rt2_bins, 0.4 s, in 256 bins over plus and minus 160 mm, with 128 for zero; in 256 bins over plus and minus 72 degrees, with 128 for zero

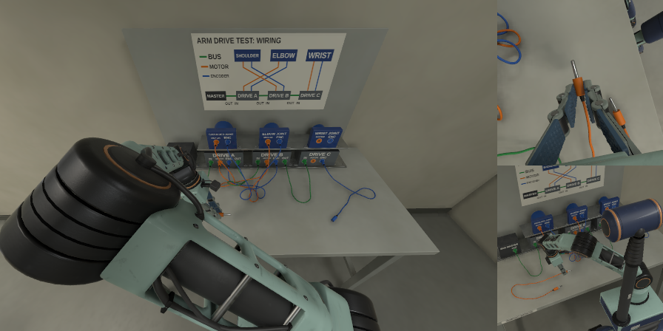R 373 277 77, 2 -31 -95, -100 -3 -1, 14. Base. Camera 3 139 664, 74 3 -67, 4 -100 0

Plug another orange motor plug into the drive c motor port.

0 136 44 146 128 128 128 255 128 128 128
